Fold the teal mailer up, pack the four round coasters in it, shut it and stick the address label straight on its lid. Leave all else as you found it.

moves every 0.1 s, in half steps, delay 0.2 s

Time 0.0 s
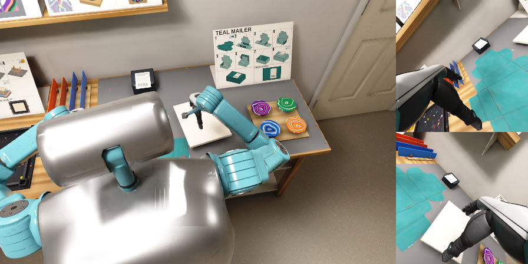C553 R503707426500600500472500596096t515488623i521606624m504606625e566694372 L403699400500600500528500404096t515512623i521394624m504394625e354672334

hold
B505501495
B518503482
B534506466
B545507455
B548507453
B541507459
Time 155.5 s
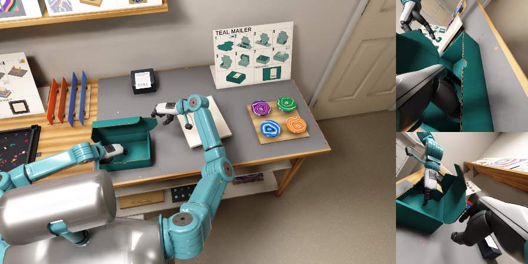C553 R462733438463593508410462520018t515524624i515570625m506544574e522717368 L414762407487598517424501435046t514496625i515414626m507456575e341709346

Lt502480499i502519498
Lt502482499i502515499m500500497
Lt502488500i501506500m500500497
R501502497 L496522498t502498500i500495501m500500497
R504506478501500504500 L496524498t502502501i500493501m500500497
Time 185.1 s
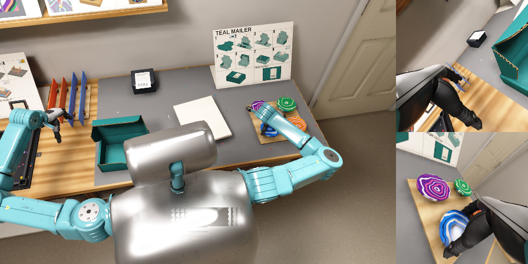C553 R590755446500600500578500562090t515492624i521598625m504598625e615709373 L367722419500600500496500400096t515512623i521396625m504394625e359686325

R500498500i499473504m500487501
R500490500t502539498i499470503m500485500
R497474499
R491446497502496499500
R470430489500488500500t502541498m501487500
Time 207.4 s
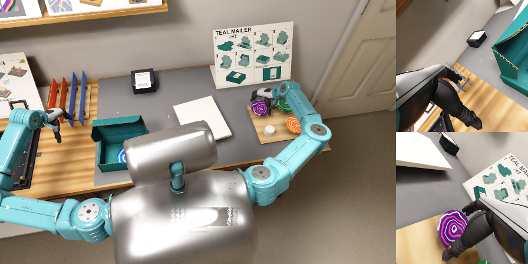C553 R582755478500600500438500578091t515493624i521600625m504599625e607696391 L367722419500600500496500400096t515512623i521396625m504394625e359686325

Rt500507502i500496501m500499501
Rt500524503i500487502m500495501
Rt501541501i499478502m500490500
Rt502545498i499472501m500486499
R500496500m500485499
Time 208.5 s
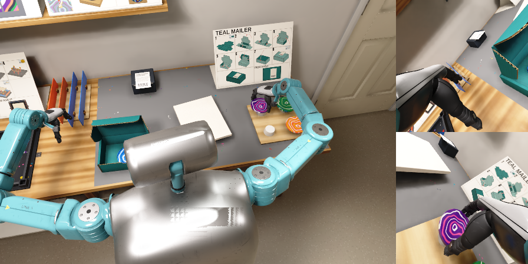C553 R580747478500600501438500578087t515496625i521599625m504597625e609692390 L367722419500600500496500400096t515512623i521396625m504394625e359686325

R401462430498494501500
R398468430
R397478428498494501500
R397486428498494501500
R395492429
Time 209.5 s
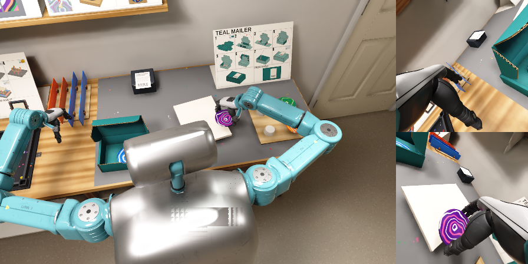C553 R527735440501600500431500573087t515496625i521599625m503597625e609689390 L367722419500600500496500400096t515512623i521396625m504394625e359686325

R396498426498494501500
R396500426498494501500
R397500428498494501500
R395500429e397506559
R395498429500496500500e384502553
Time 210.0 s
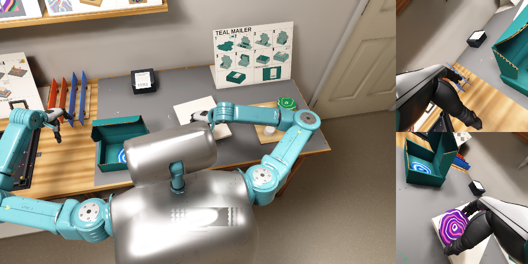C553 R502735423500600500429500570087t515496625i521599625m503597625e591692405 L367722419500600500496500400096t515512623i521396625m504394625e359686325

R394498427501494502500e375504545
R395498429501494502500e370506534
R396500438500496500500e368504520
R394500456500496500500e375502509
R393504479e388502500
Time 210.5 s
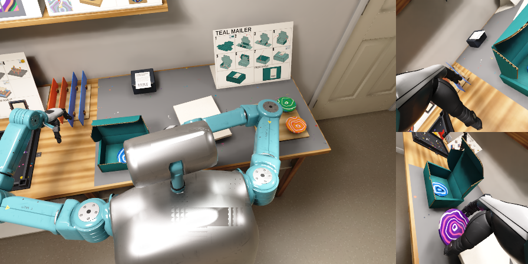C553 R475735405500600500426500567087t515496625i521599625m503597625e558693416 L367722419500600500496500400096t515512623i521396625m504394625e359686325

R396506501498496501500
R398504514
R402504519501498502500
R400506520501496502500
R401506522
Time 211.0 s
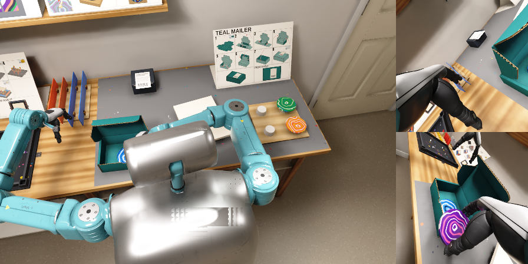C553 R445736403501600499424501565087t515496625i521599625m503597625e532694414 L367722419500600500496500400096t515512623i521396625m504394625e359686325

R416504519e434494475
R453502513
hold
hold
hold
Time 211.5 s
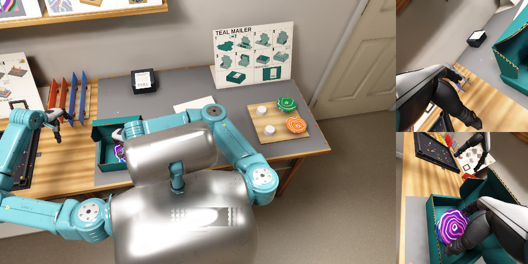C553 R428737406501600499423501564087t515496625i521599625m503597625e518693409 L367722419500600500496500400096t515512623i521396625m504394625e359686325

hold
hold
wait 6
Rt501542498i499470501m502485499
hold
hold
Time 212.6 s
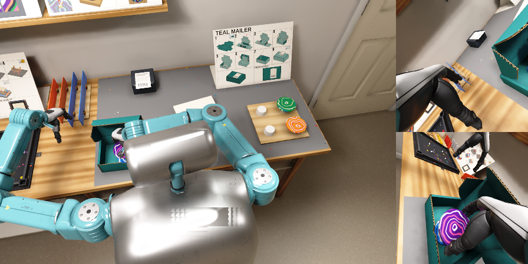C553 R428737406500600500423500564087t515496625i521598625m504597625e519693409 L367722419500600500496500400096t515512623i521396625m504394625e359686325

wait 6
Rt503542498i498470501
hold
hold
hold
hold
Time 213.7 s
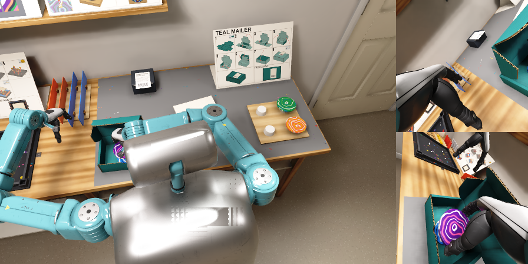C553 R428737406500600500423500564087t516496625i521598625m505597625e519693409 L367722419500600500496500400096t515512623i521396625m504394625e359686325

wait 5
R487522516
R476546531
R479562529
R489566520
R497566509
R499560506
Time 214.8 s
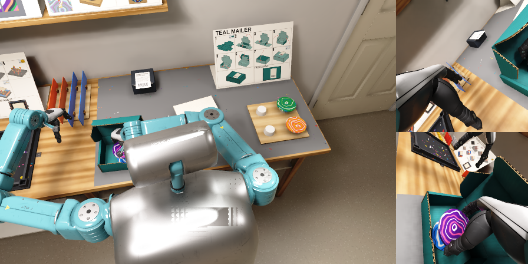C553 R424747411500600499423501564087t516496625i521598625m505597625e516699407 L367722419500600500496500400096t515512623i521396625m504394625e359686325

R500542500
R500524500e501506497
R500514500
R500512500
R500508500
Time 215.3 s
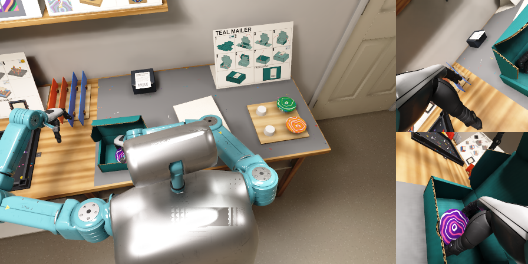C553 R424759412500600500423500564087t516496625i521598625m505597625e516704405 L367722419500600500496500400096t515512623i521396625m504394625e359686324

hold
hold
R500500500
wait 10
Rt501530501i499479502m500490500
Rt500509501i500494501m500497500
Rt500499500i500501500m500501500
Rt500499500i500501500m500501500
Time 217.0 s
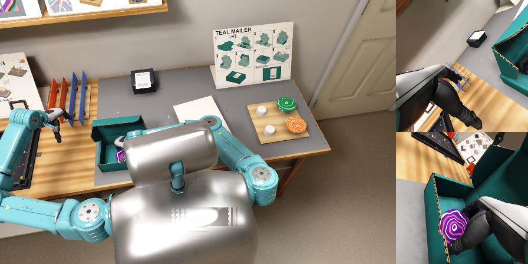C553 R424760412500600500423500564088t516495625i521599625m504598625e516705405 L367722419500600500496500400096t515512623i521396625m504394625e359686325

Rt500499500i500502500m500502500
Rt500499500i500502500m500502500
Rt500496499i500505499m500508500
Rt500496499m500507500
hold
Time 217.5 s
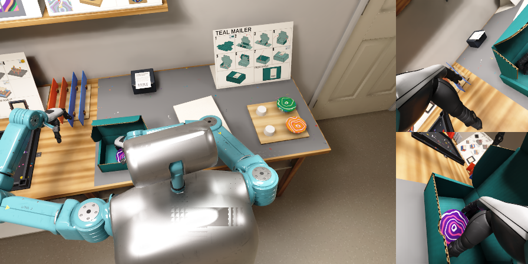C553 R424760412500600500423500564096t515491624i521603625m504602625e516705405 L367722419500600500496500400096t515512623i521396625m504394625e359686325

hold
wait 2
R500494500
R502468499
R502436496
R505410487
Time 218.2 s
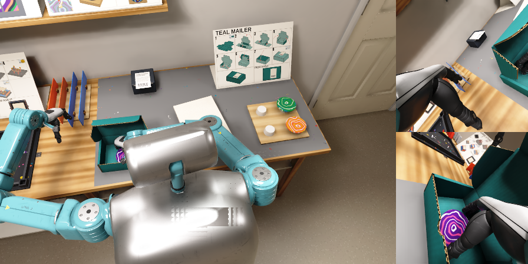C553 R424756412500600500423500564096t515488623i521606624m504606625e516704405 L367722419500600500496500400096t515512623i521396625m504394625e359686325

R519406475500502500500e512448518
R557424463500510500500
R596448460499518498500
R621470465499524498500
R630486471499530498500
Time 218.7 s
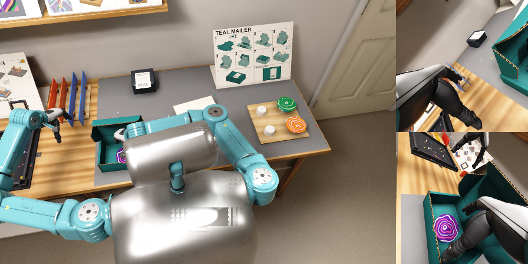C553 R439737404499600500429499570096t515488623i521606624m504606625e524694411 L367722419500600500496500400096t515512623i521396625m504394625e359686324

R632494477499532498500e579498519
R633496486499534498500e581496515
R634498504501538497500e587496510
R632500523498540497500e594478506
R627500539498542497500e603470502
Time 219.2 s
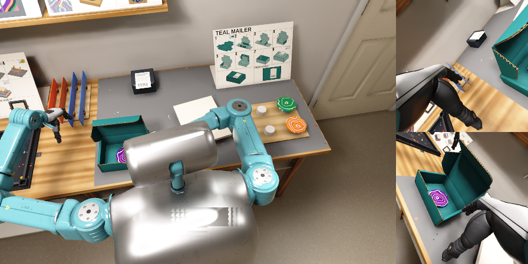C553 R470735401499600501450499587096t515488623i521606624m504606625e546694416 L367722419500600500496500400096t515512623i521396625m504394625e359686324

R622502550498544497500e605460493
R614502563499544498500e605468483
R608502571499544498500e602484476
R613502573499542498500e604496464
R621502570501542497500e607496455
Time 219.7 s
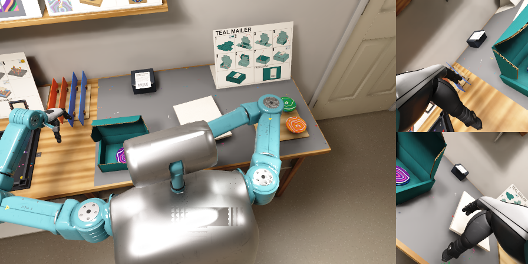C553 R503735417499600500490500600096t515488623i521606624m504606625e574687413 L367722419500600500496500400096t515512623i521396625m504394625e359686324

R631500560502542499500e606496442
R638500548502544499500e604496433
R641502536500542500500e599498422
R642502526499542498500e589496417
R640500513501542497500
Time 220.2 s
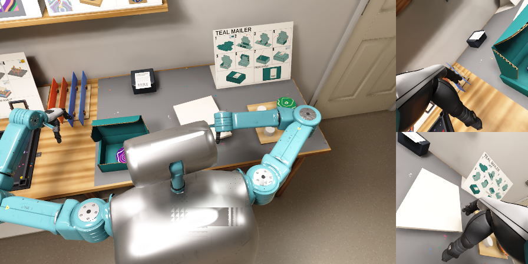C553 R539735430499600500528501596096t515488623i521606624m504606625e602686397 L367722419500600500496500400096t515512623i521396625m504394625e359686325

R635500506502542499500
R630500520500542500500
R627500536499542498500
R624502543499542498500
R623504541502542499500
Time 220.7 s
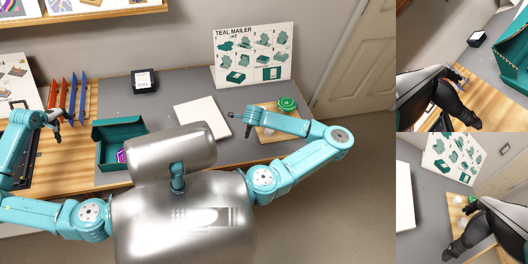C553 R570735435499600499559501580096t515488623i521606624m504606625e618685376 L367722419500600500496500400096t515512623i521396625m504394625e359686324

R618510540502542499500
R612514539501540497500
R608516540501538497500
R607518538502538499500
R607518538502540499500
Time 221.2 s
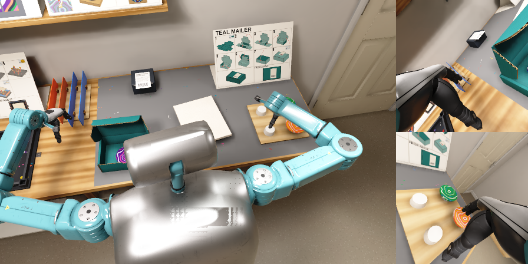C553 R604738446500600499586501550096t515488623i521606624m504606625e621685371 L367722419500600500496500400096t515512623i521396625m504394625e359686324

R597520535502536499500
R558526523502522499500
R518526509
R498520501
R496512501
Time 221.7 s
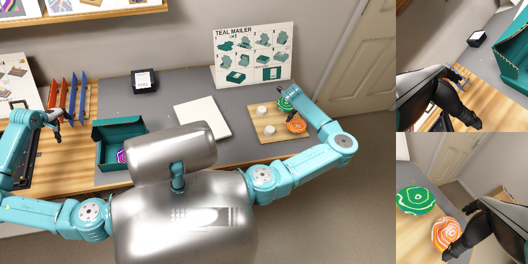C553 R621744452499600500595501531096t515488623i521606624m504606625e619687374 L367722419500600500496500400096t515512623i521396625m504394625e359686325

hold
R498502501
hold
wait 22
R503518501
R504534499
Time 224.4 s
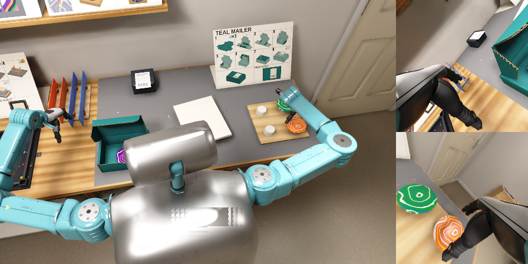C553 R620745452500600500595500532096t515488623i521606624m504606625e619687374 L367722419500600500496500400096t515512623i521396625m504394625e359686325

R504536499
R503528501
R500524500
R498520501
R498514501
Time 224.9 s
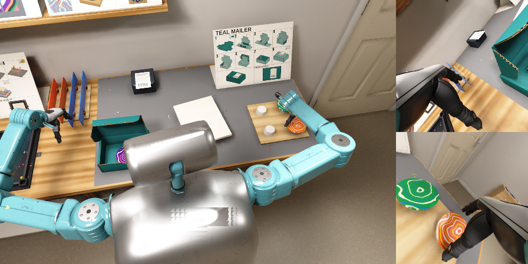C553 R621753452500600500595500531096t515488623i521606624m504606625e619689375 L367722419500600500496500400096t515512623i521396625m504394625e359686325

R500506500
hold
hold
hold
hold
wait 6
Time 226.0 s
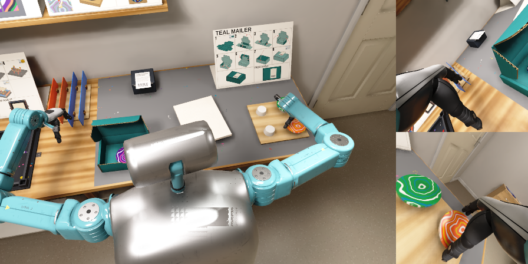C553 R621755452500600500595500532096t515488623i521606624m504606625e618689375 L367722419500600500496500400096t515512623i521396625m504394625e359686325

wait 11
Rt500502501i500497501m500499500
Rt500509501i500492501m500494500
Rm500488500
Rt500504501i500495500m500489500
Rt500499501i500501500m500495500
Rt500508503i500494501m500498500
Rt500525504i499483502m500493500
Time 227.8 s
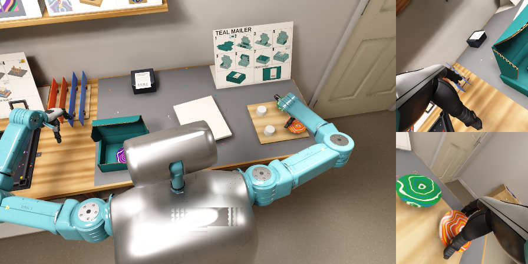C553 R621755452500600500595500532092t515492624i521599625m504598625e618689375 L367722419500600500496500400096t515512623i521396625m504394625e359686325

Rt501541502i499474501m500488500
Rt501543501i499473501m500486500
R500494500t501542500i499472500m500486500
R500486500
R493462497500498500500
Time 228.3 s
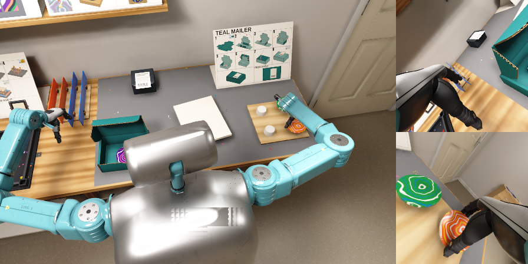C553 R621754452500600500595500531087t515495625i521597626m504597625e619689375 L367722419500600500496500400096t515512623i521396625m504394625e359686325

R484438494500494500500
R453432484500482500500
R412448471500468500500
R385464460499460498500
R377468456498456501500
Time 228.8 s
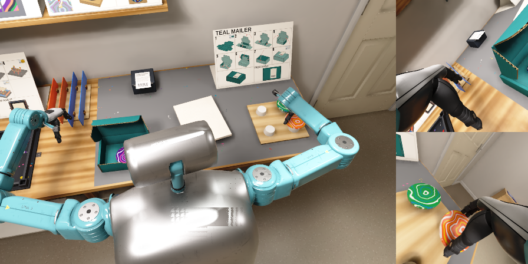C553 R608740448500600501588500547087t515494625i521596626m504597625e620687372 L367722419500600500496500400096t515512623i521396625m504394625e359686325

R376474457498456501500
R376480457498456501500e496494515
R373488457498456501500e488494528
R373494457498458501500
R372500462498458501500
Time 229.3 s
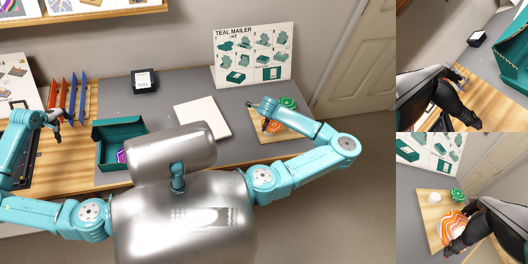C553 R575735436500600501564499577087t515494625i521596626m504597625e620685373 L367722419500600500496500400096t515512623i521396625m504394625e359686325

R371500475498458501500
R368500484498458501500
R363500488498458501500
R359500483498458501500e419502587
R358500474500458500500e407500584
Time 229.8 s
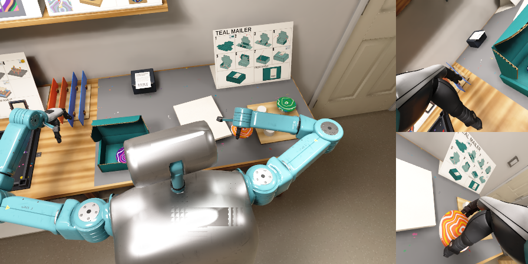C553 R540735430500600500530500595087t515494625i521596626m504597625e607687392 L367722419500600500496500400096t515512623i521396625m504394625e359686325

R361498460501458502500e400502574
R364498448499458503500e396506564
R373500439498458501500e394504554
R381500434500458500500e394504544
R391498430500458500500e396502533
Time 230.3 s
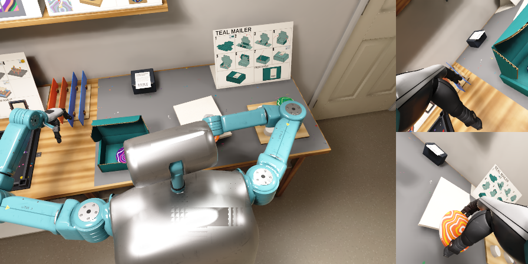C553 R505735418501600500492500600087t515494625i521596626m504597625e581688411 L367722419500600500496500400096t515512623i521396625m504394625e359686325

R395500429498458501500e401502525
R392500439498460501500e400502518
R384498449499460503500t500541500m501486500e396500508
R380498464499460503500e403498501
R380500478500464500500e412500495
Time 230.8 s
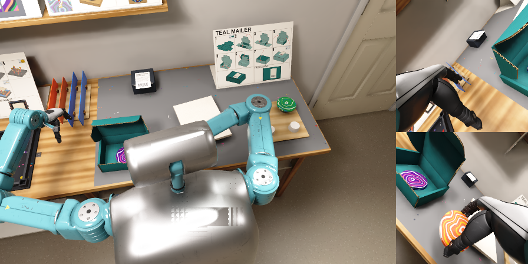C553 R476735402500600500456500590087t514494625i521596626m504597625e553688417 L367722419500600500496500400096t515512623i521396625m504394625e359686325

R386502496500468500500e424500492
R390504510499470503500e433500488
R394506519499474503500e443502488
R397504523499476503500e440504483
R397506523501476502500t503541501e440506480
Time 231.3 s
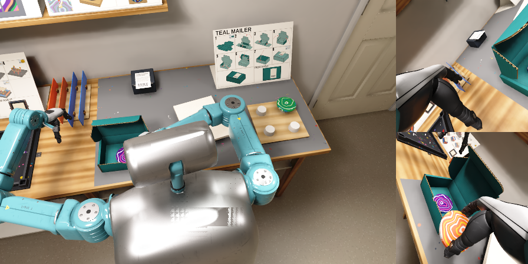C553 R449736402501600500435501576087t514494625i522596626m504597625e532688414 L367722419500600500496500400096t515512623i521396625m504394625e359686325

R396506526502474503500e437504476
R422504520499482503500
R465500512499492503500
hold
hold
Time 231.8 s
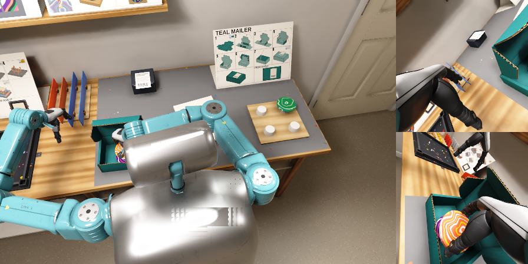C553 R428737406501600499423501564087t514494625i522596626m504597625e518689409 L367722419500600500496500400096t515512623i521396625m504394625e359686324

R501500502501500502500
hold
hold
hold
Rt503541501i498473500
hold
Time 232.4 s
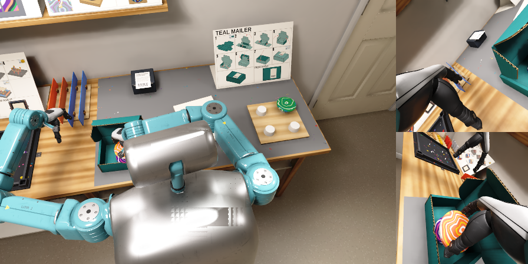C553 R428737406500600500423500564087t514494625i522596626m504597625e519689409 L367722419500600500496500400096t515512623i521396625m504394625e359686324

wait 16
Rt502540501
hold
hold
hold
hold
hold
hold
R487522516
R476544531
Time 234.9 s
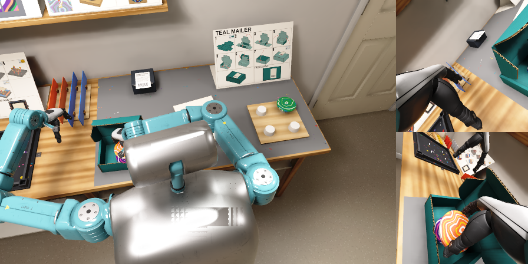C553 R428737406500600500423500564087t515494625i521596626m504596625e519689409 L367722419500600500496500400096t515512623i521396625m504394625e359686324

R479558529
R491562518t501539501
R497558509
R498552504e499546491
R498536501e500538493
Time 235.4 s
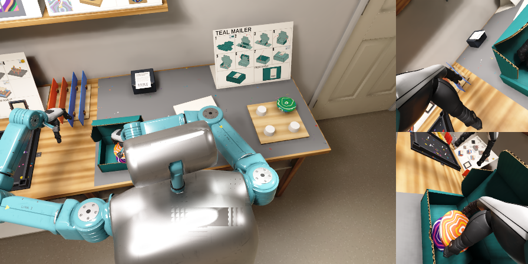C553 R424750412500600500423500564087t515494625i521596626m504596625e516697407 L367722419500600500496500400096t515512623i521396625m504394625e359686325

R500522500
R501514502
R501514502
hold
hold
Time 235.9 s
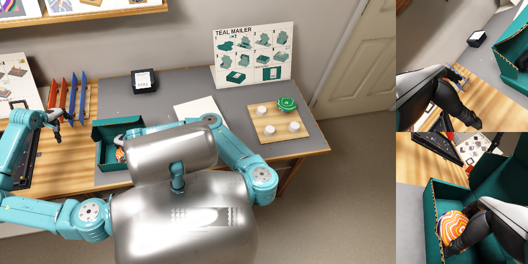C553 R424758412500600500423500564087t515494625i521596626m504596625e516703406 L367722419500600500496500400096t515512623i521396625m504394625e359686325

hold
hold
hold
Rt500539501
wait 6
Rt500519502i499486501m501493500
Rt501500500i500499500m500499500
R500500500t500499500i500501500m500501500
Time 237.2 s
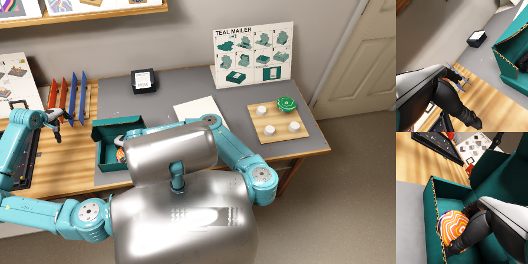C553 R424758412500600500423500564088t515493625i521596626m504596625e516703406 L367722419500600500496500400096t515512623i521396625m504394625e359686325

Ri500502500m500502500
Rt499500500i500503500m500503500
Rt500499500i500503500m500503500
Rt500498499i500507499m500507500
Rt500498499m500507500
hold
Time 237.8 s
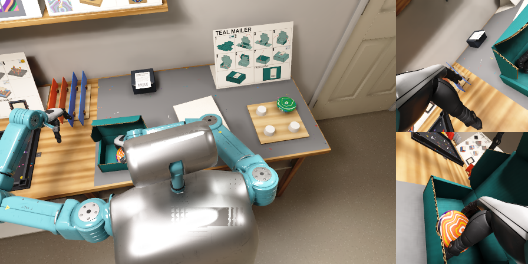C553 R424758412500600500423500564095t515490624i521601625m504600626e516703406 L367722419500600500496500400096t515512623i521396625m504394625e359686325

Rt500498500
hold
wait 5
R499484498
R501454497
R506424488
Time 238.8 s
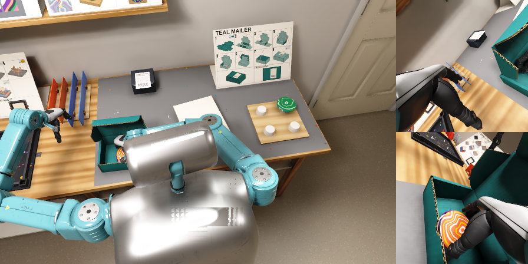C553 R424758412500600500423500564096t515488623i521606624m504606626e516703406 L367722419500600500496500400096t515512623i521396625m504394625e359686325

R519406475
R550414463499504498500e533454523
R590444462499508498500e563468532
R620470466500510500500e589486534
R633486471499512498500e598496529
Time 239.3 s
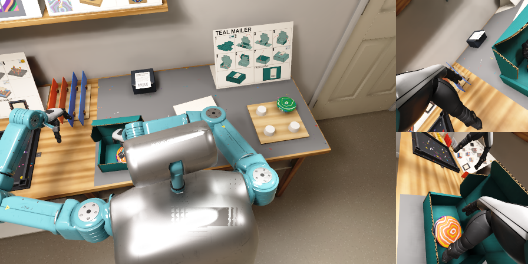C553 R431738406500600500424500565096t515488623i521606624m504606626e524693411 L367722419500600500496500400096t515512623i521396625m504394625e359686324

R636492479499514498500e601498523
R637496488499516498500e608500515
R636496511498516497500e618500506
R631498538498518497500e630498495
R625502557498518497500e638496482
